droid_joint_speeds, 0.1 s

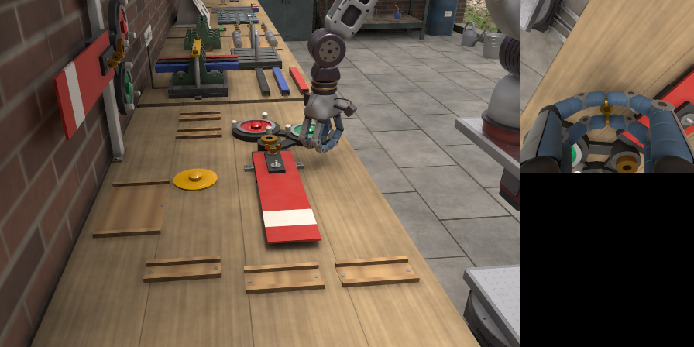R joints 1 34 115 0 31 -42, 782 -9 39, 0 0 -100, 75 66 0, 0, tips 18 -8 130, 18 7 130, -18 7 130, -18 -8 130. Torso joints 404. Base. Camera 1018 1017 522, -7 -88 -47, -100 9 -1

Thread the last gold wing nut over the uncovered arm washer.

[-0.11, -0.01, -0.18, -0.10, 0.18, -1.02, 1.00, 0.000, 0.000, 0.000, 0.000, 0.000, 0.000, 0.000, 0.000, 0.000, 0.000, 0.000, 0.000, 0.000, 0.000, 0.000, 0.00]
